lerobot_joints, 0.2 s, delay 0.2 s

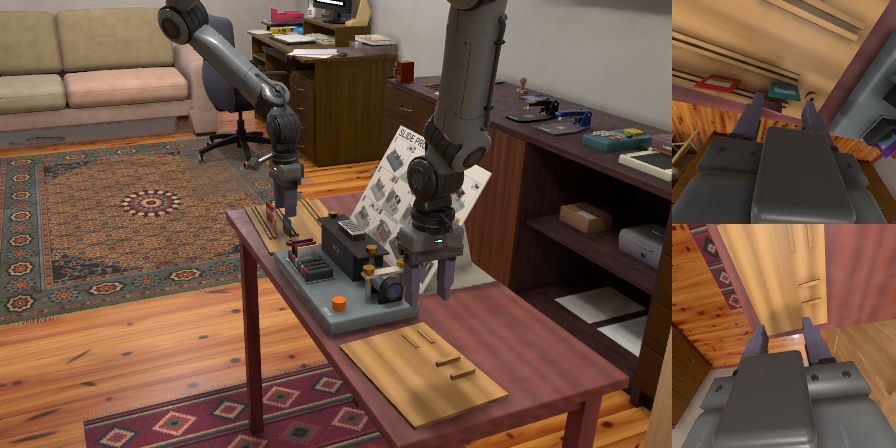R joints -1 76 -72 105 -19 -29 15, 129 -420 172, 0 0 -100, 99 -17 0, 50. L joints 2 40 -58 86 -33 -47 83, 220 240 86, 0 0 -100, -11 -99 0, 56. Torso joints 728. Base. Camera -540 -1175 718, 50 77 -39, 84 -54 1
{"right_j1.pos": -0.6, "right_j2.pos": 75.7, "right_j3.pos": -72.0, "right_j4.pos": 105.4, "right_j5.pos": -19.3, "right_j6.pos": -29.2, "right_j7.pos": 14.9, "right_grip.pos": 54, "left_j1.pos": 1.5, "left_j2.pos": 40.2, "left_j3.pos": -57.7, "left_j4.pos": 86.2, "left_j5.pos": -32.6, "left_j6.pos": -46.5, "left_j7.pos": 82.8, "left_grip.pos": 60, "t1.pos": 728.1, "forward.pos": 0.0, "left.pos": 0.0, "turn_left.pos": 0.0}

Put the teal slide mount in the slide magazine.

{"right_j1.pos": -0.6, "right_j2.pos": 75.7, "right_j3.pos": -72.0, "right_j4.pos": 105.4, "right_j5.pos": -19.3, "right_j6.pos": -29.2, "right_j7.pos": 14.9, "right_grip.pos": 54, "left_j1.pos": 2.5, "left_j2.pos": 37.1, "left_j3.pos": -59.5, "left_j4.pos": 79.2, "left_j5.pos": -28.5, "left_j6.pos": -43.6, "left_j7.pos": 78.9, "left_grip.pos": 60, "t1.pos": 728.1, "forward.pos": 0.0, "left.pos": -0.1, "turn_left.pos": 0.0}
